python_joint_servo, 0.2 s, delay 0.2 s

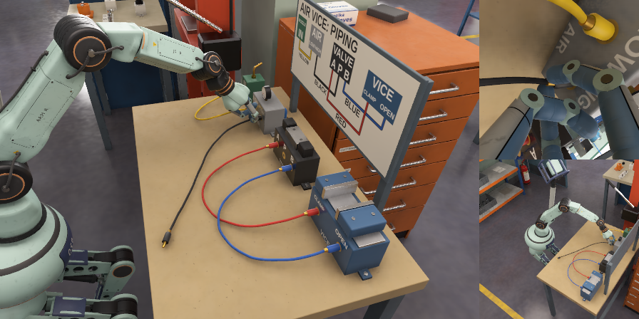R joints -19 27 82 -37 28 49, 672 171 55, 61 -3 -79, 79 -3 61, 22, tips 0 27 99, 10 -11 137, -10 -10 137. Torso joints 106. Base. Camera 342 -771 711, 22 73 -64, 96 -28 1
arm.servo_j([-0.335, 0.477, 1.429, -0.651, 0.484, 0.848])
arm.gripper.move(0.022)
arm.move_thumb(0.000, 0.027, 0.099)
arm.move_index(0.010, -0.011, 0.137)
arm.move_middle(-0.010, -0.010, 0.137)
torso.move(0.106)
base.move(0.000, 0.000, 0.000)

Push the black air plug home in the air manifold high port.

arm.servo_j([-0.341, 0.456, 1.476, -0.708, 0.456, 0.910])
arm.gripper.move(0.002)
arm.move_index(-0.002, 0.000, 0.137)
arm.move_middle(0.005, 0.000, 0.134)
base.move(0.000, 0.000, -0.001)
